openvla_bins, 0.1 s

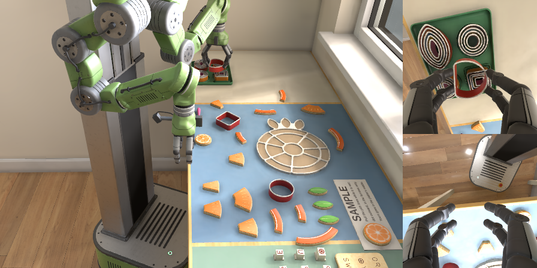R -51 56 1192, -1 80 59, 5 -59 80, 53, tips 18 -34 146, 18 35 146, -18 35 146, -18 -35 147. L 66 -309 1687, -1 80 60, 98 11 -14, 57, tips 19 37 147, 18 -36 147, -18 -36 147, -18 36 146. Base. Camera 825, 2 -80 -60

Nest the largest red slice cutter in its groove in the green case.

128 128 128 128 128 128 108 128 128 128 128 128 128 128 128 128 128 128 128 117 131 123 129 123 124 86 128 128 128 128 128 128 128 128 128 128 128 128 128 128 128
